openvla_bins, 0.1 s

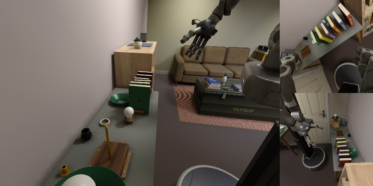R 282 -264 775, -65 73 23, 54 22 81, 148, tips 0 -87 176, 30 84 178, 0 84 178, -30 122 159. Base. Camera 510, 2 -89 -46

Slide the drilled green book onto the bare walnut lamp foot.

110 136 126 110 141 122 249 128 128 128 128 128 128 128 128 128 128 128 128 128 128 128
